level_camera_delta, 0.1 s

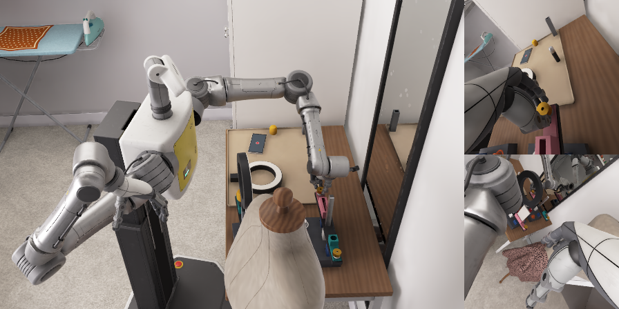R -281 945 844, -8 97 -21, 88 17 45, 104, tips 9 -10 133, 25 112 135, 7 113 135, -11 113 131. L 304 1364 1353, 1 100 -3, 37 -3 -93, 25, tips 15 -30 134, 26 -70 136, 7 -72 136, -11 -46 61. Base. Camera 1515, -2 65 76, 100 4 0

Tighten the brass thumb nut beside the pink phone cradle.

R500500500t500500500i500500500m500500500r500500500 L500500501500449501501t500501500i500499499m500499499r500500500 B500500500
